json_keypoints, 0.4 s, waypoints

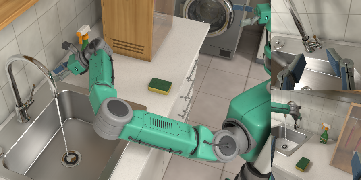R 377 -86 1283, 54 84 -7, 84 -55 -4, 116. L 615 607 1112, 43 72 -54, 86 -52 0, 40. Base. Camera -426 902 1983, 62 -40 -68, -54 -84 0
{"right": {"points": [311.7, -186.5, 1291.2, 319.9, -48.9, 1285.1, 433.7, -123.2, 1279.9]}, "left": {"points": [562.7, 520.4, 1176.2, 640.4, 591.7, 1111.5, 589.2, 622.5, 1111.6]}, "base": [0.0, 0.0, 0.000]}

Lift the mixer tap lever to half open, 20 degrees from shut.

{"done": true}
